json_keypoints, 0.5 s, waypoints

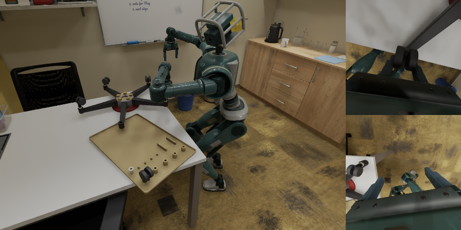R 368 -401 232, 1 0 -100, -70 -72 0, 110. L 359 31 98, 4 4 -100, 52 -85 -1, 43. Base. Camera 168 1187 733, 10 -82 -56, -99 -11 -1
{"right": {"points": [366.4, -400.4, 352.5, 412.8, -354.0, 232.8, 322.3, -447.3, 232.2]}, "left": {"points": [354.2, 26.9, 217.6, 375.4, 4.1, 97.5, 342.2, 58.2, 98.1]}, "base": [0.0, 0.0, 0.000]}

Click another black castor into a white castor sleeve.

{"right": {"points": [366.8, -400.8, 352.1, 413.2, -354.4, 232.4, 322.6, -447.6, 231.7]}, "left": {"points": [356.4, -1.9, 215.8, 376.5, -18.7, 95.7, 344.6, 24.3, 96.3]}, "base": [0.1, -0.1, 0.000]}
